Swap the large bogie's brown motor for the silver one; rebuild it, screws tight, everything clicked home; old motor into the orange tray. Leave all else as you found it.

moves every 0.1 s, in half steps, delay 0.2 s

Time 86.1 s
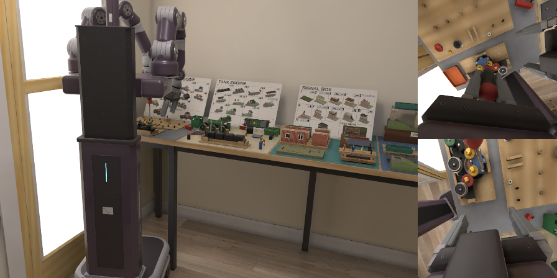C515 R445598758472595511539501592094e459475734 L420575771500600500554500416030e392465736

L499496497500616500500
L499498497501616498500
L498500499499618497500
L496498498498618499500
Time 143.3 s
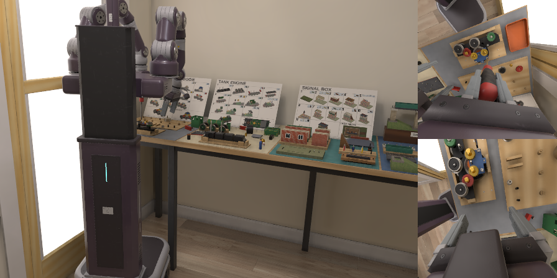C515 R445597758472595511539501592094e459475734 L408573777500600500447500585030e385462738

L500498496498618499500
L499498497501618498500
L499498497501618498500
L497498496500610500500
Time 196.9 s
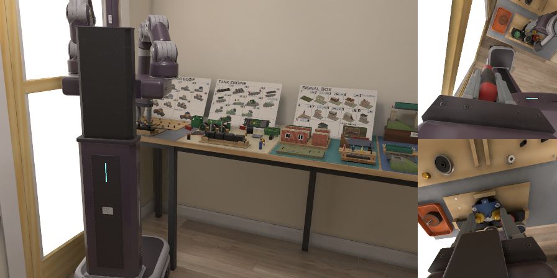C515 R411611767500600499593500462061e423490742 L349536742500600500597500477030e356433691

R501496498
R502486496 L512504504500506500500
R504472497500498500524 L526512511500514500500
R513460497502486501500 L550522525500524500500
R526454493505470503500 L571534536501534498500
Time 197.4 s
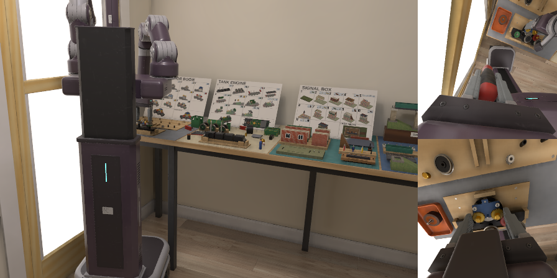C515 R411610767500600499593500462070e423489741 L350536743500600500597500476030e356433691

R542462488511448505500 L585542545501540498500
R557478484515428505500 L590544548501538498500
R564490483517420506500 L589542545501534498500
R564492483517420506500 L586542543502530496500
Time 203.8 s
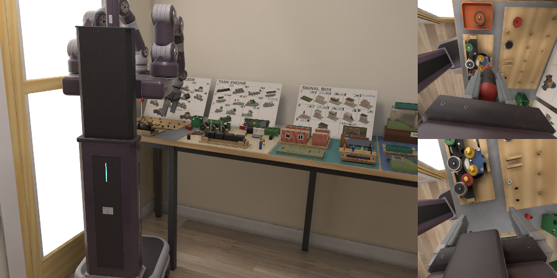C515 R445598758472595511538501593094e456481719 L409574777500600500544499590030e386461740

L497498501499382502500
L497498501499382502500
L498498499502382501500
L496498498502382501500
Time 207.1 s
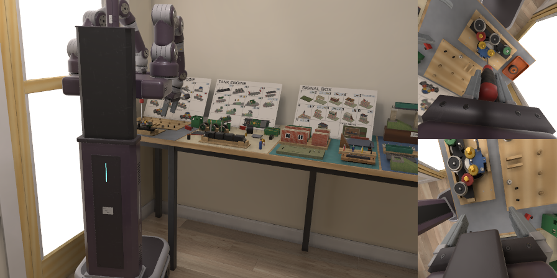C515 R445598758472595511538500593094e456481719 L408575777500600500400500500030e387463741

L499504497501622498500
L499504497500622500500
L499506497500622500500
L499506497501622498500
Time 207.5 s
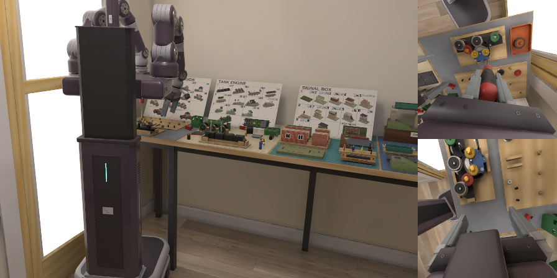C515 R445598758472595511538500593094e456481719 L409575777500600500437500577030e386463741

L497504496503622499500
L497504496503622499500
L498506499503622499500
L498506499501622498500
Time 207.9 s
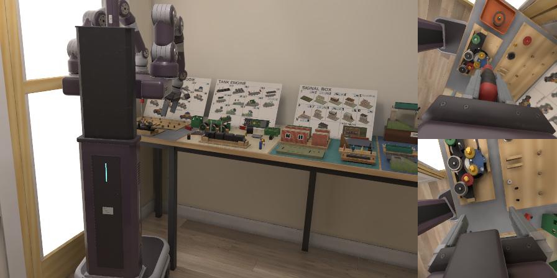C515 R445598758472595511538500593094e456481719 L409575776500600499520500598030e387463741

L498504499501620498500
L496504498502620496500
L496506498502622496500
L498504499502612496500
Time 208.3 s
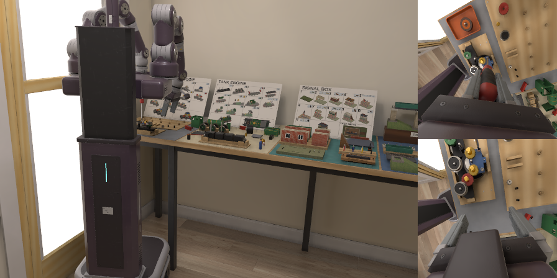C515 R445598758472595511538500593094e456481719 L409575776500600499588501548030e387463741

L500496500503564499500
L500488500503504499500
L502486501503444499500
L501492498503404499500
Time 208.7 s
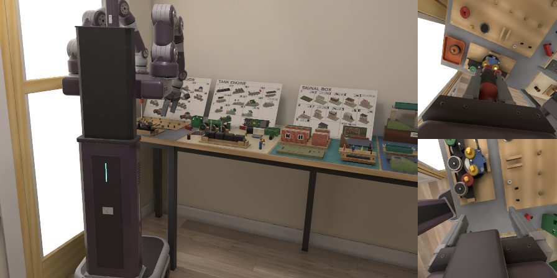C515 R445598758472595511538500593094e456481719 L408575776500600499598500478030e386463740

L499498497500386500500
L498498499499384502500
L500498500499384502500
L500498500502382501500
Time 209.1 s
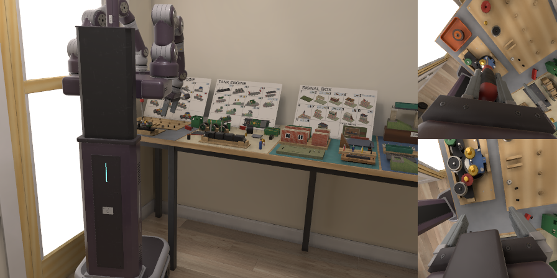C515 R445597758472595511538500593094e456481719 L409574776501600500593499536030e386462740

L500498500502382501500
L500498500500382500500
L498498499499382502500
L497498501499382502500
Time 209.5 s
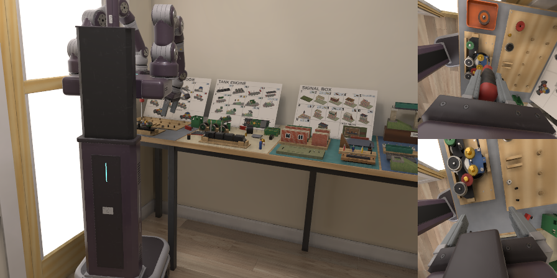C515 R445598758472595511538500593094e456481719 L409574777500600501533499594030e386462739

L497498501502382501500
L496498498502382501500
L496498498502382501500
L496498498500382500500
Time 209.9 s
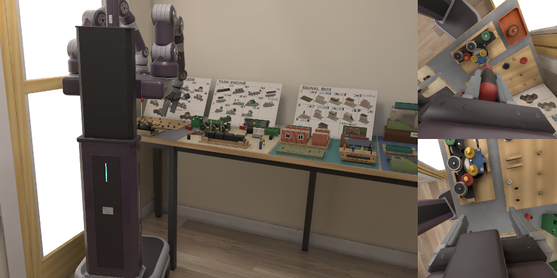C515 R445598758472595511538500593094e456481719 L409574777500600500450500586030e386462740

L496498498500382500500
L496498498500382500500
L497498496502382501500
L497498496502382501500
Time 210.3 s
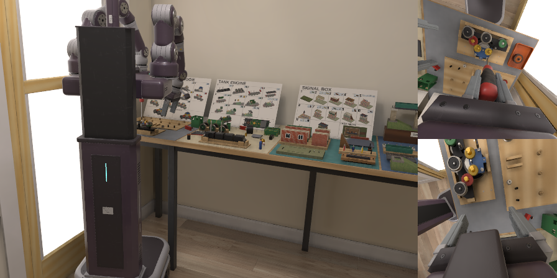C515 R445598758472595511538500593094e456481719 L408574777500600500402500518030e386462740

L497498496500382500500
L497498496500382500500
L497498496502382501500
L500498496502390501500
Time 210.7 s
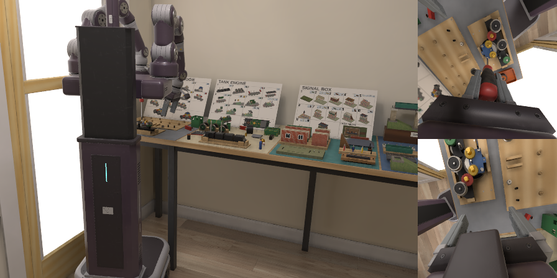C515 R445598758472595511538500593094e456481719 L408574777500600500423500437030e386462740

L499498497500430500500
L499498497500474500500
hold
hold
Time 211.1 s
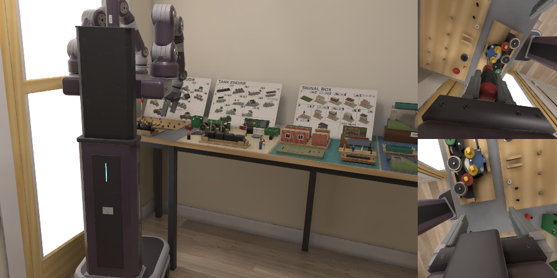C515 R445598758472595511538500593094e456481719 L408574777500600500484500401030e386462740

L496498498500500500500
L496500500
L496508500
L498512499500508500500
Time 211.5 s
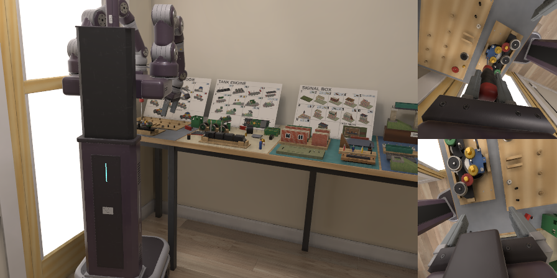C515 R445598758472595511538500593094e456481719 L408574777500600500486499401030e386462740

L501508498500548500500
L500504500500592500500
L500504500501616498500
L500504500499622497500
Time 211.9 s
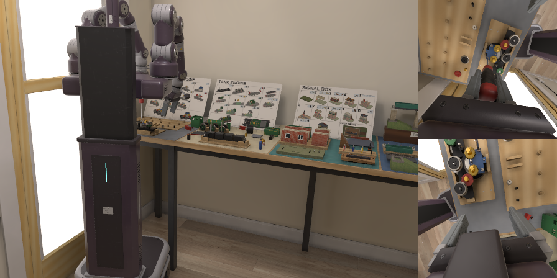C515 R445598758472595511538500593094e456481719 L408575777499600500464499407030e386463740

L502504501500622500500
L503504499500622500500
L501504498501622498500
L501504498501622498500
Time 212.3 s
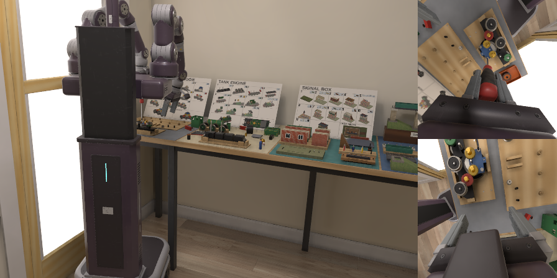C515 R445598758472595511538500593094e456481719 L408575777499600500405499468030e386463741

L501504498500620500500
L501504498500620500500
L499504497501622498500
L499504497501622498500
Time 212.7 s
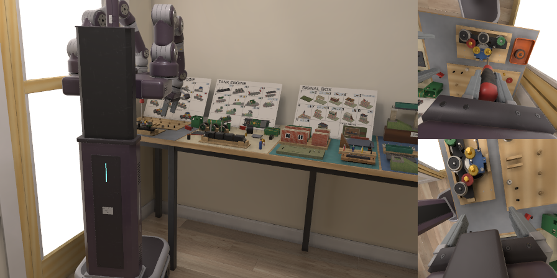C515 R445598758472595511538500593094e456481719 L409575777500600500415500552030e386464740

L499504497501622498500
L499504497501622498500
L499504497503622499500
L499504497503622499500
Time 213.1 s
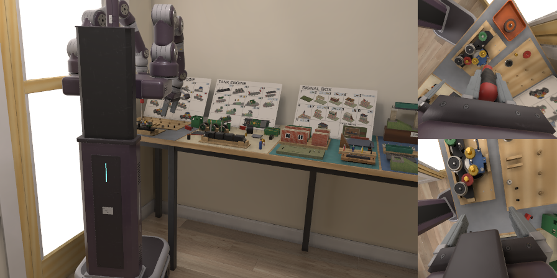C515 R445598758472595511538500593094e456481719 L409575777500600499486501599030e386464740

L498504499503622499500
L498504499501622498500
L496504498502622496500
L496504498502622496500
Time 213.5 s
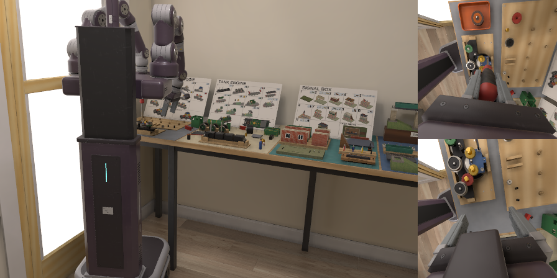C515 R445598758472595511538500593094e456481719 L409575776500600499568501573030e386464740

L498504499502622496500
L498502499504612497500
L500496500504562497500
L500488500503504499500
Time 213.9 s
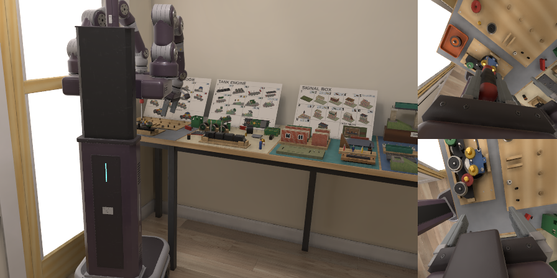C515 R445598758472595511538500593094e456481719 L408575776500600498600500495030e386464740

L502486501503444499500
L500492500503404499500
L501496498500386500500
L501498498500384500500
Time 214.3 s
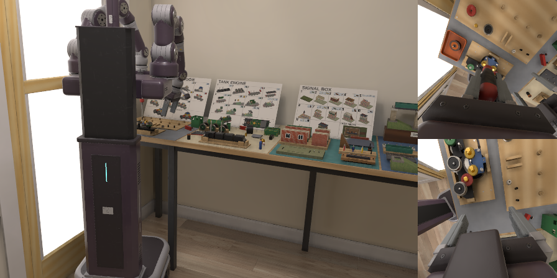C515 R445598758472595511538501593094e456481719 L409574776500600500600500505030e386462739

L500498500501382503500
L500498500499382502500
L500498500500382500500
L498498499502382501500
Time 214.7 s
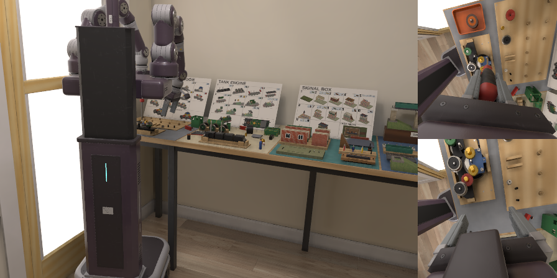C515 R445598758472595511538500593094e456481719 L409574777500600500562500579030e386462739

L497498501502382501500
L497498501500382500500
L496498498500382500500
L496498498500382500500
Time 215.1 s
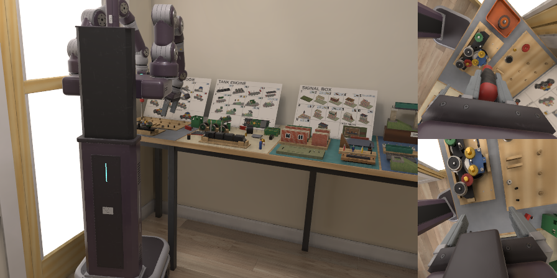C515 R445598758472595511538500593094e456481719 L409574777500600501480499598030e386462739

L496498498500382500500
L496498498499382502500
L496498498499382502500
L498498499502382501500
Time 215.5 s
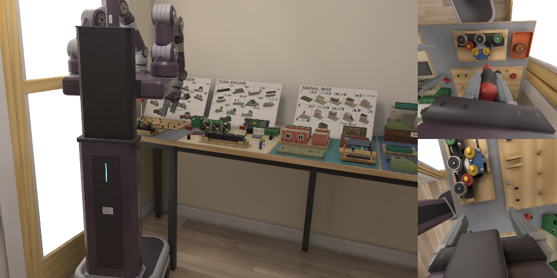C515 R445598758472595511538500593094e456481719 L409574777500600500412500548030e386463739

L496498498502382501500
L497498496502382501500
L497498496502382501500
L497498496502382501500
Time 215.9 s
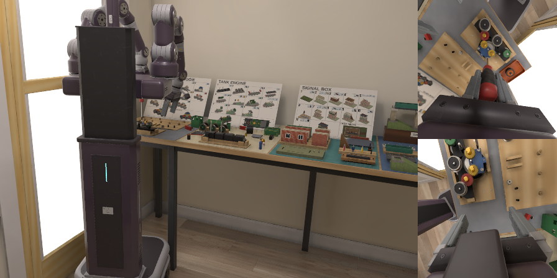C515 R445598758472595511538500593094e456481719 L408574777499600500407499464030e386463739

L497498496500382500500
L498498495500390500500
L499498497502430501500
L499498497
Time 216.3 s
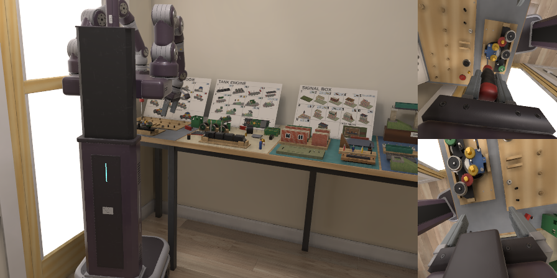C515 R445598758472595511538500593094e456481719 L408574777500600499466499406030e385463739

L499498497500496500500
hold
hold
L496500498
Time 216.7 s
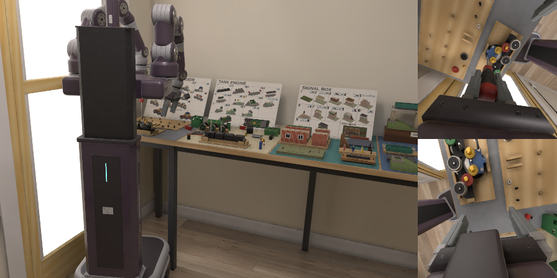C515 R445598758472595511538500593094e456481719 L408574777499600499487499401030e385463739

L496504500
L496510498
L498512499500508500500
L500508500501548498500
L500506500501592498500
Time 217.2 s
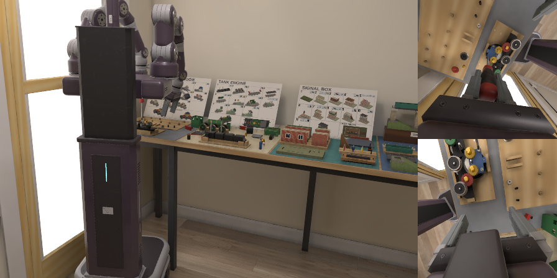C515 R445598758472595511538500593094e456481719 L408575777499600499486499401030e385463740

L502506501501616498500
L502506501500622500500
L503506499500622500500
L503506499499620497500
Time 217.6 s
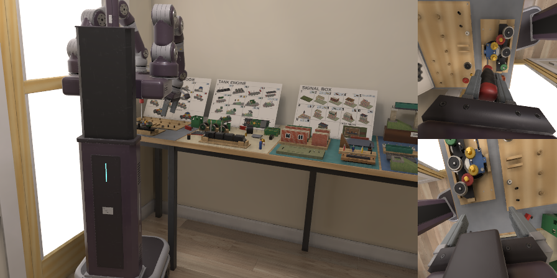C515 R445598758472595511538500593094e456481719 L408575777500600500436500423030e386464740

L501506498499622497500
L501506498499622497500
L501506498501622498500
L501506498501622498500
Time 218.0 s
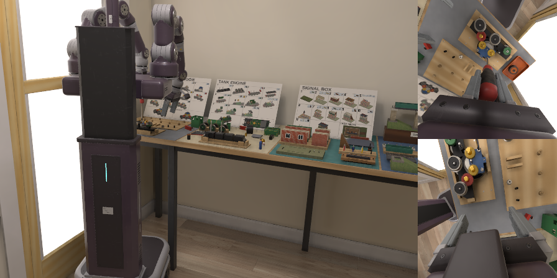C515 R445598758472595511538500593094e456481719 L409576777500600500400500500030e386464740

L501506498501622498500
L499506497501622498500
L499506497501622498500
L499506497503622499500
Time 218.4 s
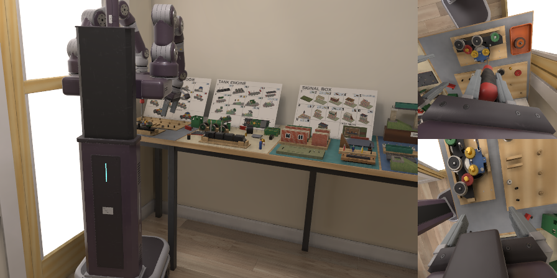C515 R445598758472595511538500593094e456481719 L409576777500600499437500577030e386464740

L499506497503620499500
L498506499503622499500
L498506499501622498500
L498506499501622498500
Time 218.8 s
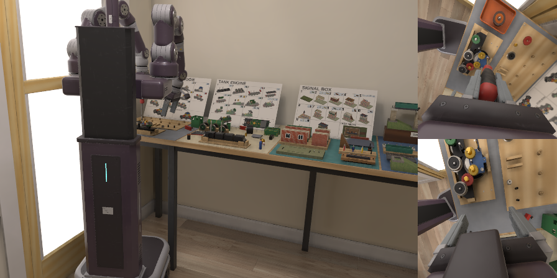C515 R445597758472595511538500593094e456481719 L409576776500600499519501598030e386464740

L498506499502622496500
L498506499502622496500
L498506499502622496500
L498504499502612496500
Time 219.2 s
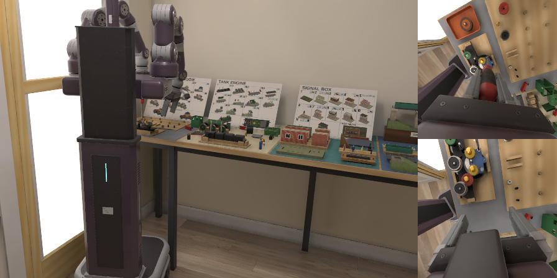C515 R445597758472595511538500593094e456481719 L409576776500600498588501547030e386464740

L500496500
L500488500504504497500
L502486501503444499500
L503492499503404499500
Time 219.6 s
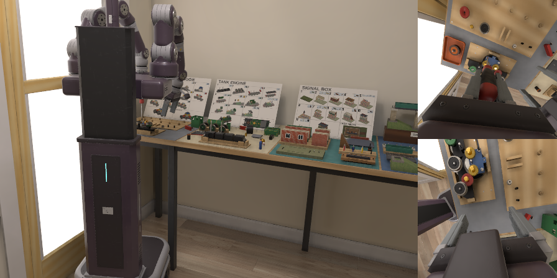C515 R445598758472595511538500593094e456481719 L408576776499600499598500478030e386464740

L501496498502386501500
L500498500502384501500
L500498500500382500500
L500498500500382500500
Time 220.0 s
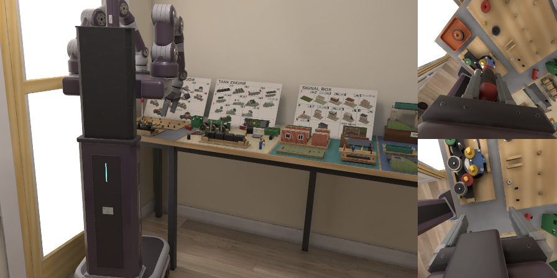C515 R445597758472595511538500593094e456481719 L409574776500600500593500536030e386463739

L498498499499382502500
L498498499499384502500
L497498501502382501500
L497498501502382501500
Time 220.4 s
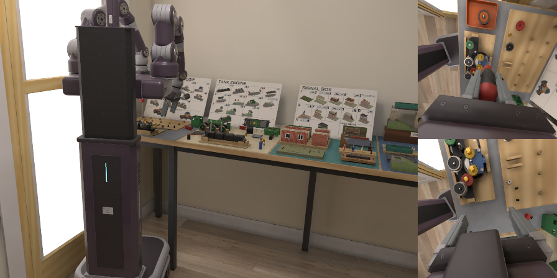C515 R445598758472595511538500593094e456481719 L409574777500600500533500594030e386463739

L498498499500382500500
L498498499500382500500
L496500498500382500500
L496500498502382501500
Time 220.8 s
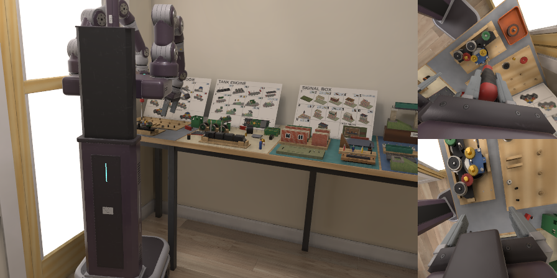C515 R445598758472595511538500593094e456481719 L409574777500600500450500587030e386463739

L496498498502382501500
L496496498500382500500
L496498498500382500500
L496498498500382500500
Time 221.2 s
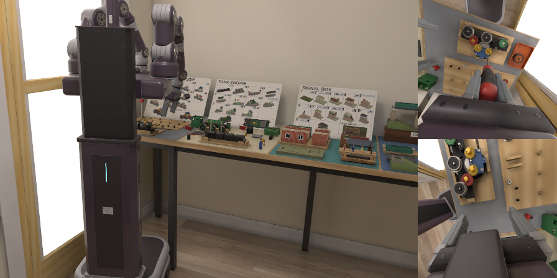C515 R445598758472595511538500593094e456481719 L409574777500600501402499518030e386463739

L497498496502382501500
L498498495502382501500
L498498495500382500500
L497498496500390500500
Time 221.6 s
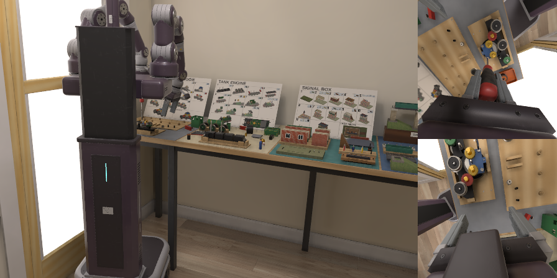C515 R445598758472595511538500593094e456481719 L408574777500600500423500437030e385463739

L499498497500430500500
L499498497502474501500
hold
L499498497500500500500
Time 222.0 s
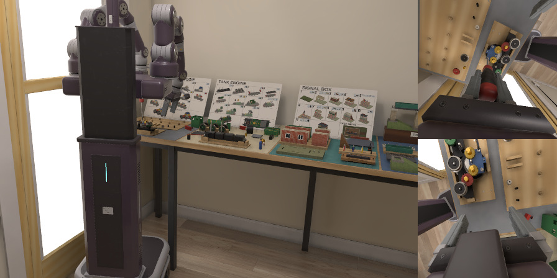C515 R445598758472595511538500593094e456481719 L408574777500600499484499401030e385463739

hold
hold
L496498500500498500500
L493502501
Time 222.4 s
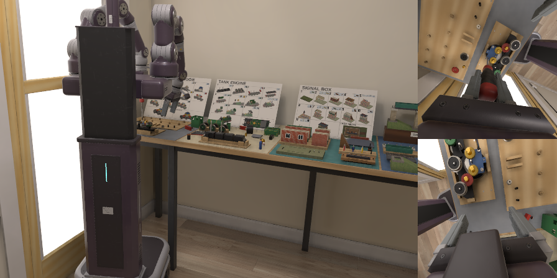C515 R445598758472595511538500593094e456481719 L408574777500600500486500401030e385463739

L494508499
L496512498500508500500
L500508500500550500500
L500506500500594500500
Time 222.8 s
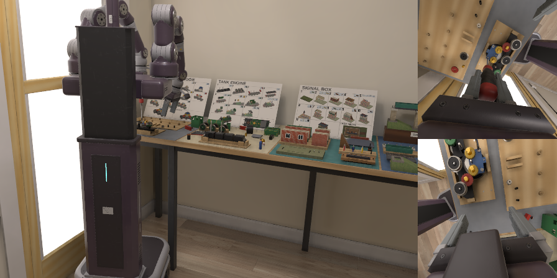C515 R445598758472595511538500593094e456481719 L407575777500600499486499401030e385464740

L500506500501616498500
L500506500501620498500
L501506498500622500500
L501506498500622500500
